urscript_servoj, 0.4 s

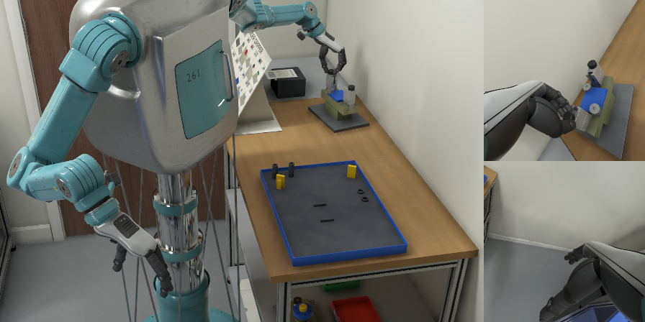R joints -22 29 46 124 53 -83 -15, 287 -482 1093, 0 0 -100, 100 0 0, 96, tips 15 -12 123, 21 106 124, 4 106 125. L joints -28 52 61 42 84 -61 -64, 122 784 1008, 0 0 -100, -94 -35 0, 16, tips 16 -32 124, 24 -62 125, 6 -63 125. Torso joints 513. Base. Camera 910 -1150 1888, -44 73 -52, 86 51 -1
servoj([-0.3882, 0.5048, 0.8021, 2.1581, 0.9226, -1.4496, -0.2608]) # right
rq_move(0) # right
set_thumb([0.015, -0.012, 0.123]) # right
set_index([0.021, 0.106, 0.124]) # right
set_middle([0.004, 0.106, 0.125]) # right
servoj([-0.4886, 0.9154, 1.0560, 0.7298, 1.4660, -1.0635, -1.1178]) # left
rq_move(213) # left
set_thumb([0.016, -0.032, 0.124]) # left
set_index([0.024, -0.062, 0.125]) # left
set_middle([0.006, -0.063, 0.125]) # left
set_torso([0.513])
set_base([0.000, 0.000, 0.0000])

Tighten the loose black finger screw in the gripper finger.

servoj([-0.3872, 0.5052, 0.8005, 2.1572, 0.9214, -1.4493, -0.2602]) # right
servoj([-0.5323, 0.7090, 1.0813, 1.1936, 0.8730, -0.9151, -0.0980]) # left
rq_move(195) # left
set_thumb([0.016, -0.028, 0.124]) # left
set_index([0.024, -0.067, 0.125]) # left
set_middle([0.006, -0.067, 0.125]) # left
